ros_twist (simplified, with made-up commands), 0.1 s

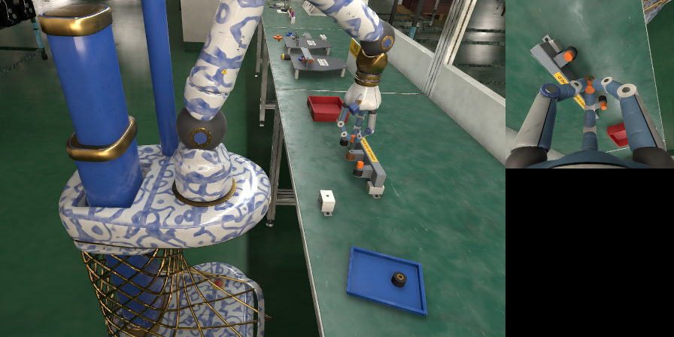R 445 130 928, 1 1 -100, -54 84 0, 9, tips 0 -12 146, 11 6 146, -11 7 146. Base. Camera 178 -663 1362, 0 82 -57, 100 3 4

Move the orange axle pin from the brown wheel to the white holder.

twist: {linear: {x: -0.106, y: -0.213, z: -0.025}, angular: {x: 0.00, y: 0.00, z: 0.00}}
gripper: {position: 0.008}
thumb: {thumb_x: 0.000, thumb_y: 0.000, thumb_z: 0.000}
index: {index_x: 0.000, index_y: 0.000, index_z: 0.000}
middle: {middle_x: 0.000, middle_y: 0.000, middle_z: 0.000}
cmd_vel: {linear: {x: 0.000, y: 0.000}, angular: {z: 0.00}}
